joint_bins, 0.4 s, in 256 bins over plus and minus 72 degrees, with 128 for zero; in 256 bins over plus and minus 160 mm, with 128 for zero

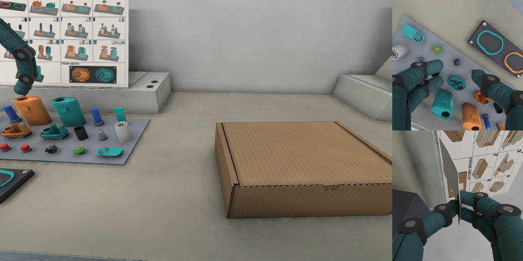R joints -12 64 20 93 8 -21 53, 460 -716 174, 87 -45 -21, 25 2 97, 0, tips 0 -4 144, 12 8 146, -12 7 146. L joints 84 78 -71 107 -84 84 165, 447 300 170, 1 0 -100, -47 88 0, 34, tips 0 26 146, 12 -26 147, -12 -25 147. Torso joints 478. Base. Head 0 33. Camera 197 0 252, 84 0 -55, 0 -100 0

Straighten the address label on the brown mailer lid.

138 112 122 156 112 94 126 0 128 128 128 128 128 128 128 128 128 128 128 128 128 128 128 128 71 128 128 128 128 128 128 128 128 128 128 128 128 128 128 128
